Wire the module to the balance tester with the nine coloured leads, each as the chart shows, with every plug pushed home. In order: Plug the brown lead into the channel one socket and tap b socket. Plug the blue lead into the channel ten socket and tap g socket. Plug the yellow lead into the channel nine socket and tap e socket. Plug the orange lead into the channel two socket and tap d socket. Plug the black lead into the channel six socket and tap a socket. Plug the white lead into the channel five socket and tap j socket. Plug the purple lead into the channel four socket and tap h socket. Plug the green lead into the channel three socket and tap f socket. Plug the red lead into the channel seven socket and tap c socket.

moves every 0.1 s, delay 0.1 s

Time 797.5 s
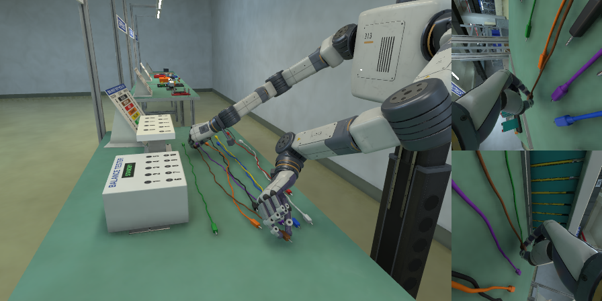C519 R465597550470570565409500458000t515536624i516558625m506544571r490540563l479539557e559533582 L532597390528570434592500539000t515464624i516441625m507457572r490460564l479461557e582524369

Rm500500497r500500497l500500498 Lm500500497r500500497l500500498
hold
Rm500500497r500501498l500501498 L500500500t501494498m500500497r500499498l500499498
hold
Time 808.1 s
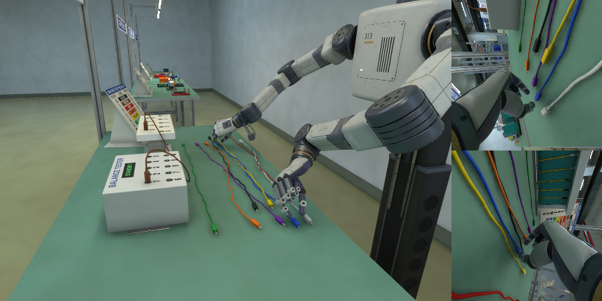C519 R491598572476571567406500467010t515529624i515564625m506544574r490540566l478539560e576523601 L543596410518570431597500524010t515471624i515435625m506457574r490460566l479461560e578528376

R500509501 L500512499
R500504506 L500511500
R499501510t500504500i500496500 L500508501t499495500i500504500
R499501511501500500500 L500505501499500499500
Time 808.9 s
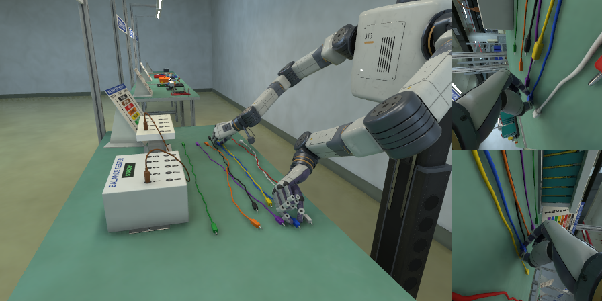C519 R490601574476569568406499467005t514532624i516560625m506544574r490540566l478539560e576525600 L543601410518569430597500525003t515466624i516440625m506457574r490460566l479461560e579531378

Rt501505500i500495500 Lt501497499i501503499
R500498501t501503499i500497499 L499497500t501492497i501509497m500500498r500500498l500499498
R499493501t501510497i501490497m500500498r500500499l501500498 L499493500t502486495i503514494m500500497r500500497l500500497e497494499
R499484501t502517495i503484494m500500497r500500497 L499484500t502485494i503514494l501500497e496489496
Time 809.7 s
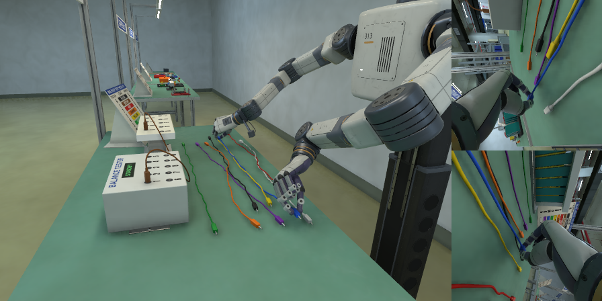C519 R490594575476569568406499467000t514535624i516556626m506544571r490540563l479539557e577521602 L543594410517570430597500525000t515464624i517443625m506456570r490460562l479461556e578527376

R499500500m500500497r500500497l500500498
Rm500500497r500500497l500500498 Lt502486495m500500497r500500497l500499498
hold
Rm500500497r500501498l500501498 Lm500500497r499499498l500499498
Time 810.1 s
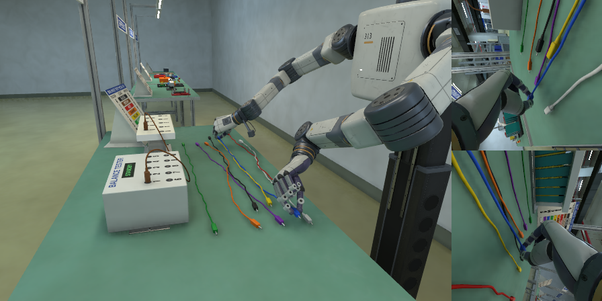C519 R490594575476569568406499467000t514535624i516556626m506544567r490540559l479539554e577521602 L543594410518569430597500525000t515464624i517442625m506456567r491460559l479460553e578527376

R500496500498501500500 L499496500501499501500
R498485500493502499500 L497484501505498503500
R495472500487504499500m500501498r499501499l500501499 L493470503511497505500t503485495m500499498r500499499l500499499
R491461498481506499500 L484459507517495508500
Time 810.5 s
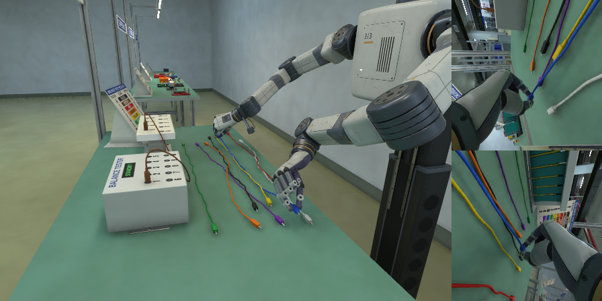C519 R490590574477573564405498469000t514535624i516556626m506544565r491541558l479540552e577519603 L542590410517573434596502526000t515464624i517442625m506456564r490459557l479459552e578526375

R487455496476508499500 L475455513521493510500e502480485
R482453494474509498500m500500499r500501499l500501499 L465455518524492512500r500498499
R477455492473509498500 L459459522525492512500
R474458491473509498500 L455465524525492512500
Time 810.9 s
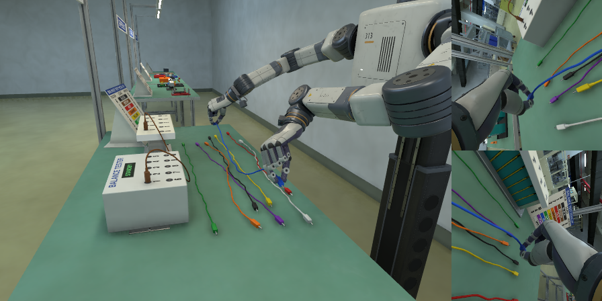C519 R485573571485591539402492481001t514535624i516556626m506545563r490542557l478542551e579509607 L531573417510591460593506537000t515464624i517442625m506455563r490458556l478459551e579519369

R473460490474509498500 L453469525525492513500
R471462489474509498500 L452473526525492513500e493499507
R470464488473509499500e485502492 L452476527526492513500e492501510
R468466487473509499500e482504490 L450478528526492513500e492504513
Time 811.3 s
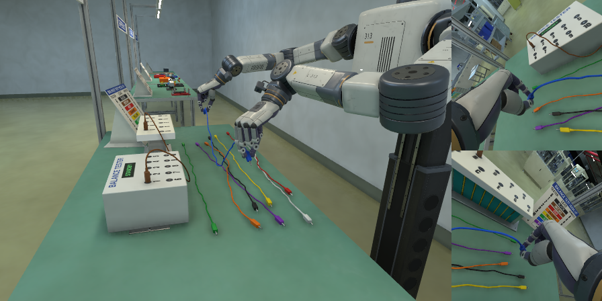C519 R473557566490599505400491497001t514535624i516556626m506545563r490542556l478542551e576507606 L511561429496600494587507549000t515464624i517442625m506455563r490457556l478459551e577518371

R467469486473508499500 L450481528526492513500e492508516
R466472485473508498500 L450484529525492514500
R464474485474509498500 L450488530525492514500
R463477483474509499500 L449491531525492513500
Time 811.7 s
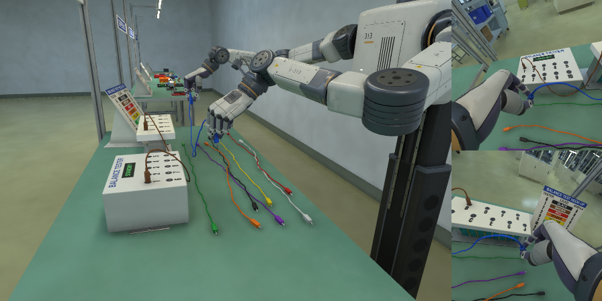C519 R460545559491594468401495512001t514535624i516556626m506545563r490542556l478542551e567510600 L490553442477593528580502560000t515464624i517442625m506455563r490457556l478459551e573520377

R461482482474509499500 L448494531525492513500
R459489481474509499500 L448498531523492513500e489512534
R458497480477508499500 L450504530519494510500t504485495
R460508481485505500500 L454510527511497506500
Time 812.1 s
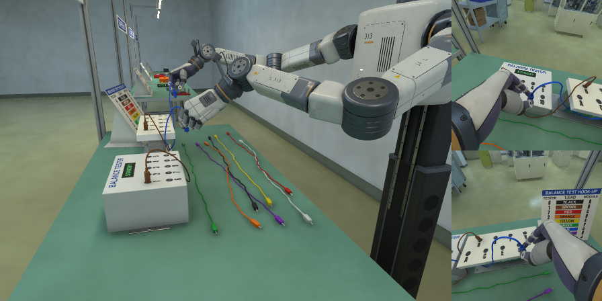C519 R444537550488577437403504525001t514535624i516556626m506545563r490542556l478542551e556515589 L468550455458574553573493568000t515464624i517442625m506455563r490457556l478459551e569526390

R466517483493503500500 L461517522
R477526489498502500500 L472525514
R487529495 L483530507
R495528499 L493530502499499501500
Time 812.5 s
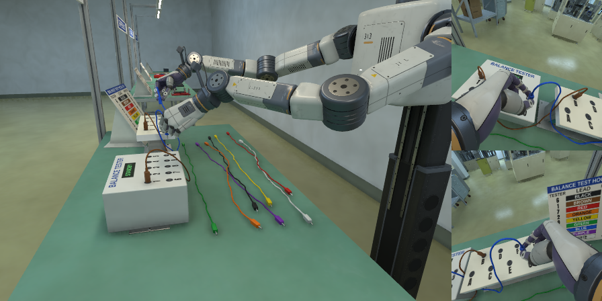C519 R431545544486570430404508527001t514535624i516556626m506545563r490542556l478542551e545518575 L453557463455569557572490568000t517464624i517442625m506455563r490457556l478459551e564526406

R498522499 L498525501e501505509
R500516500 L499518500e501500503
R500509500 L499510500e499498501
R500505501 L500506500500500500500e499497499
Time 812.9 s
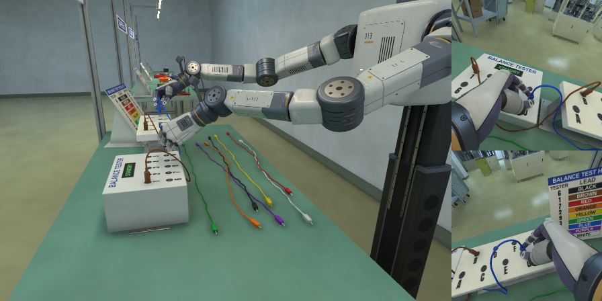C519 R430553543485570430404507528001t514535624i516556626m506545563r490542556l478542551e544520571 L452566463454569556572492569000t517464624i517442625m506455563r490457556l478459551e564527411

R500502500 Le499497498
hold
hold
hold
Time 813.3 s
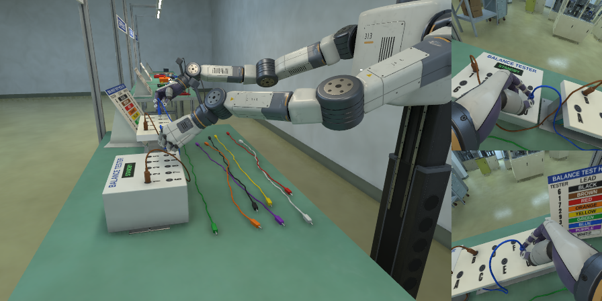C519 R430554543485570431404507528001t514535624i516556626m506545563r490542556l478542551e544521571 L452567463454569556572491569000t517464624i517442625m506455563r490457556l478459551e563527410

hold
R500502501501500500500 L501501500497500501500
R500504501502500501500 L501501500495500503500
L502502500493500504500
L502502500493500503500
R500501500 L501502500496500502500
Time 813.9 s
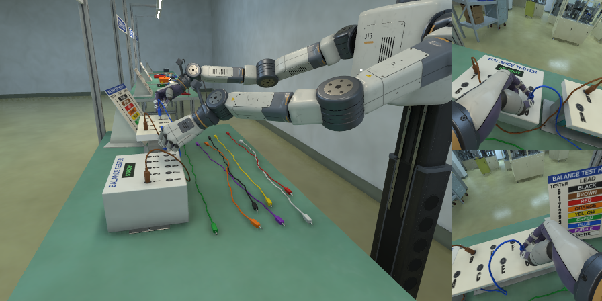C519 R430555544485572432404506528001t514535624i516556626m506545563r490542556l478542551e544521571 L452567463452570552572498569000t517464624i517442625m506455563r490457556l478459551e563527410

R500503500 L500503500
R500505500 L500505500
R500505500 L500506500
R500506500 L501506500e500499500
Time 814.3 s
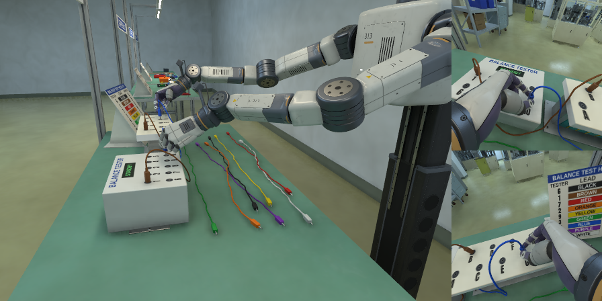C519 R430556544484572432404506528001t514535624i516556626m506545563r490542556l478542551e544522570 L452569463451571550572502569000t517464624i517442625m506455563r490457556l478459551e564528411

R500508500 L500506500e499497500
L499505499
L499505500
hold
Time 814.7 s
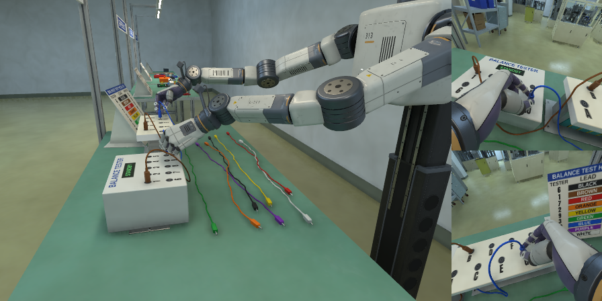C519 R431557544484571432404506528001t514535624i516556626m506545563r490542556l478542551e544522570 L453570463451571550572502569000t517464624i517442625m506455563r490457556l478459551e563527411

hold
Lt500485495
R500506499t505525490i505477489r500501500 L499504500t502478491i503522491
R500510499t505529488i505473487 L499508500t502474488i504526488e499499502
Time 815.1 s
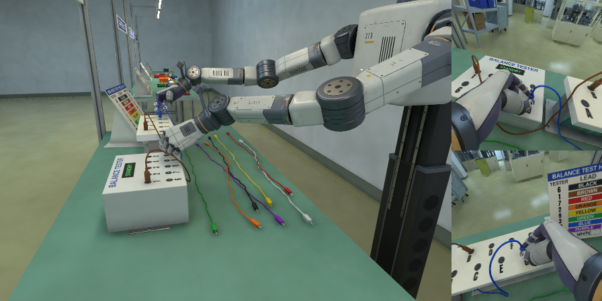C519 R430557544484571432404506528001t514535624i516556626m506545563r490542556l478542551e544522570 L453570463451571550572502569000t517464624i517442625m506455563r490457556l478459551e564527411

R499514499t505529487i505472486 L500512500t503473488e499498501
R499516500 L500514501t502474488e499499502
R499517499 L499516500e498501504
R498518499 L498518501e499500504
